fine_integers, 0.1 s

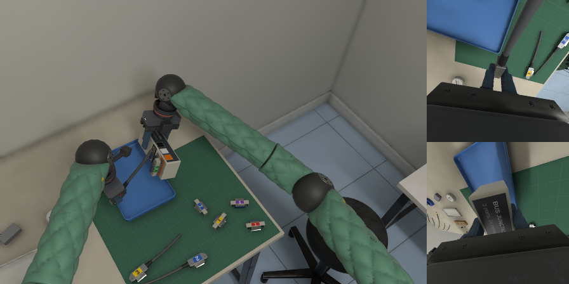R 1036 -247 951, 0 41 -91, -28 -87 -40, 50. L 957 -47 967, -5 -7 -100, -99 9 4, 15. Camera 386 155 2022, 40 -42 -82, -69 -72 3
103615,-24709,95071,-26916,3804,841,4983,95677,-4735,96713,20579,-22600,281,1518

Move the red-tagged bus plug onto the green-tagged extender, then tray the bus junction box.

104380,-21293,94762,-26982,2542,769,3967,98247,-5559,98964,19135,-21127,2619,0
